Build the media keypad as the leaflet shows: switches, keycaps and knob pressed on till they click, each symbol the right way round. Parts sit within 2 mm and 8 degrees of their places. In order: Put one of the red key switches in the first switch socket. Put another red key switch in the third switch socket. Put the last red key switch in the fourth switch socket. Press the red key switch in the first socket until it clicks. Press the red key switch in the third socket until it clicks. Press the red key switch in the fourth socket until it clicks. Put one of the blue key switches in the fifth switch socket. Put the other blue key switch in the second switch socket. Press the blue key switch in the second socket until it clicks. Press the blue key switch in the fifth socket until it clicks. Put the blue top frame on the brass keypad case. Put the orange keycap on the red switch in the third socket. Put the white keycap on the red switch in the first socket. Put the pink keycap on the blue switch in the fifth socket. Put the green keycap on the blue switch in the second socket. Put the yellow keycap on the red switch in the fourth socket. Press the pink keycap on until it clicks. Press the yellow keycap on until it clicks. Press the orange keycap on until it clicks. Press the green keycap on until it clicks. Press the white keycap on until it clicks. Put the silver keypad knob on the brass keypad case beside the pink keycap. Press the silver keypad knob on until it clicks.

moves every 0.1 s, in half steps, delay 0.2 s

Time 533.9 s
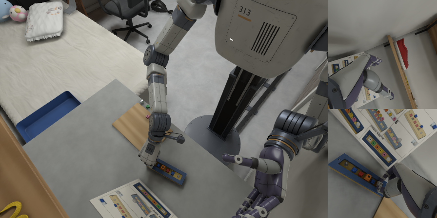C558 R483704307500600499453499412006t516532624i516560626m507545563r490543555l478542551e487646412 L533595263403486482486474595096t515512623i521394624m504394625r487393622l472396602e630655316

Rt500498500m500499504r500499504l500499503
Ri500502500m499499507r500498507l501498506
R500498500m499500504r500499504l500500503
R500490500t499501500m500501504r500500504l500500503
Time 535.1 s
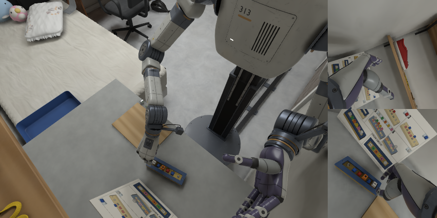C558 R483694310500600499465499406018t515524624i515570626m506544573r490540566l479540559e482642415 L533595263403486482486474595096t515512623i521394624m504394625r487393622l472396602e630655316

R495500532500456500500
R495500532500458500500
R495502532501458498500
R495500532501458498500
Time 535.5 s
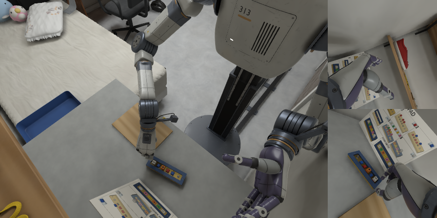C558 R482694316500600499492499400018t515524624i515570626m506544574r490540566l478539560e474636421 L533595263403486482486474595096t515512623i521394624m504394625r487393622l472396602e630655316

R493500531501458498500
R495500532500458500500
R495500532500458500500
R495500532502458501500
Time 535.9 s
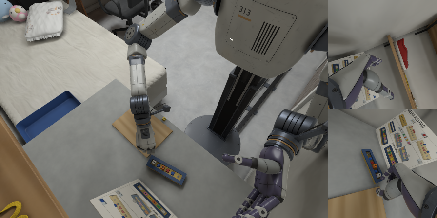C558 R481694322500600499519499402018t515524624i515570626m506544574r490540566l478539560e468629425 L533595263403486482486474595096t515512623i521394624m504394625r487393622l472396602e630655316

R495500530502456499500
R495500530500456500500
R495500532500458500500e487482500
R495500532500458500500
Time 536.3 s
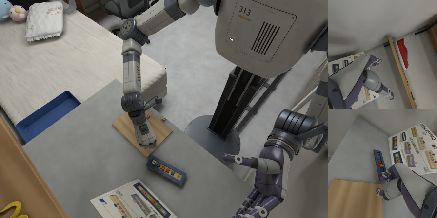C558 R480694328500600500545500411018t515524624i515570626m506544574r490540566l478539560e464623426 L533595263403486482486474595096t515512623i521394624m504394625r487393622l472396602e630655316

R495500532501458498500
R495500530501456498500
R495500530500458500500
R495500530500458500500
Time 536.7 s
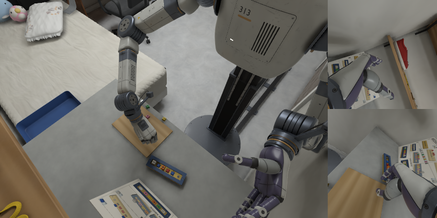C558 R479694334500600500568500427018t515524624i515570626m506544574r490540566l478539560e462621427 L533595263403486482486474595096t515512623i521394624m504394625r487393622l472396602e630655316

R495500532500458500500
R495500532500456500500
R495500532500458500500
R495500532502458501500
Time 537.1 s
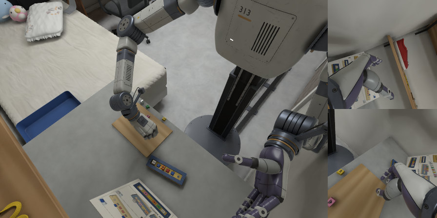C558 R478694340500600499585499448018t515524624i515570626m506544574r490540566l478539560e462620426 L533595263403486482486474595096t515512623i521394624m504394625r487393622l472396602e630655316

R495500532502458501500
R495500530502458501500
R495502532500458500500
R495500532500458500500e493490488
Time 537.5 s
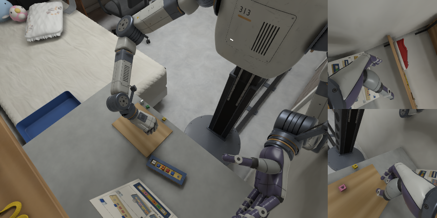C558 R477694346500600500596500473018t515524624i515570626m506544574r490540566l478539560e461619425 L533595263403486482486474595096t515512623i521394624m504394625r487393622l472396602e630655316

R495500532500458500500
R495500530502458501500
R495502532502458501500
R495500530502458501500
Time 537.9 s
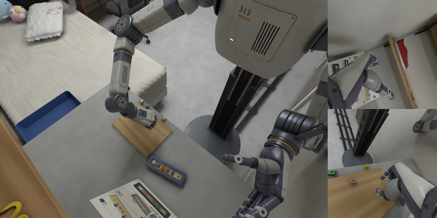C558 R476694352500600499600500501018t515524624i515570626m506544574r490540566l478539560e460618423 L533595263403486482486474595096t515512623i521394624m504394625r487393622l472396602e630655316

R495500532502458501500
R495500530501458498500
R495500532501456498500
R495500532500458500500
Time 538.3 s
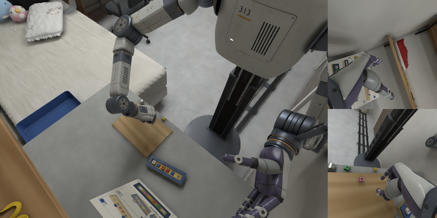C558 R476694358500600500596500528018t515524624i515570626m506544574r490540566l478539560e460617421 L533595263403486482486474595096t515512623i521394624m504394625r487393622l472396602e630655316

R497500532502458501500
R495500532502458501500
R495506530502458501500
R496516528500462500500
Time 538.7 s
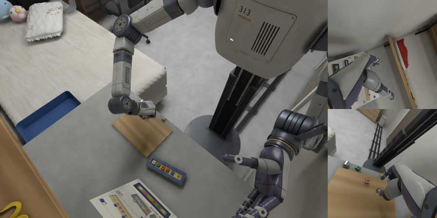C558 R475694364500600500585500553018t515524624i515570626m506544574r490540566l478539560e459616421 L533595263403486482486474595096t515512623i521394624m504394625r487393622l472396602e630655316

R497530524500468500500e500500494
R499538516500478500500
R498538508500486500500
R499528502
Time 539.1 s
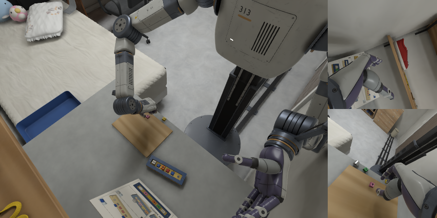C558 R474698369500600500570500572018t515524624i515570626m506544574r490540566l478539560e459616421 L533595263403486482486474595096t515512623i521394624m504394625r487393622l472396602e630655316

R499518502
hold
hold
R500500500
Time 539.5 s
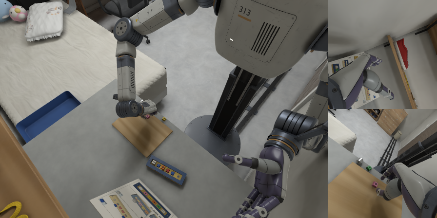C558 R474703369501600500567500575018t515524624i515570626m506544574r490540566l478539560e460618419 L533595263403486482486474595096t515512623i521394624m504394625r487393622l472396602e630655316

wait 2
R494508505500502500500
R490516507
R491528508
R496532501
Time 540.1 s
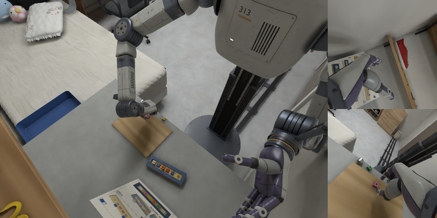C558 R473704370500600500567500574018t515524624i515570626m506544574r490540566l478539560e460618419 L533595263403486482486474595096t515512623i521394624m504394625r487393622l472396602e630655316

R500528500
R500516500
hold
R500506500
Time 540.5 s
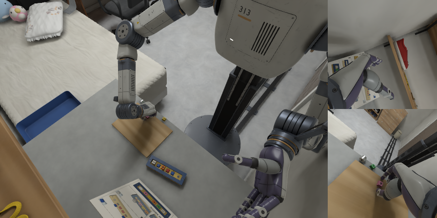C558 R472709370501600500567499574018t515524624i515570626m506544574r490540566l478539560e461620418 L533595263403486482486474595096t515512623i521394624m504394625r487393622l472396602e630655316

hold
Rt501501500
hold
R500502500
R500500500i499500500
R499498502t500505500i499495500
Ri500495500
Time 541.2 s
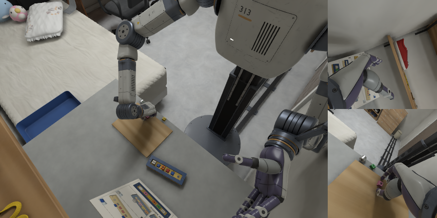C558 R473709370501600500567499574018t515524624i515570626m506544574r490540566l478539560e462620418 L533595263403486482486474595096t515512623i521394624m504394625r487393622l472396602e630655316

R500498500t500505500i501494500
Rt500504500i501494500
Rt500504500i500494500
Rt500504500i500494500
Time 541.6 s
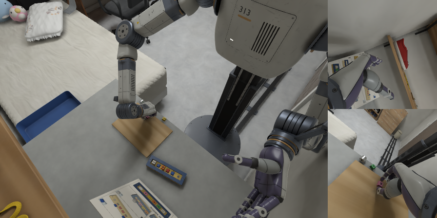C558 R473709370500600500567500574010t515529624i515565626m506544574r490540566l478539560e461620418 L533595263403486482486474595096t515512623i521394624m504394625r487393622l472396602e630655316

Rt500504500i501494500
Rt500503499i501495498
Rt501509497i502490496m500500498r500501498l501501498
Rt501514495i502486494m500500497r500500497
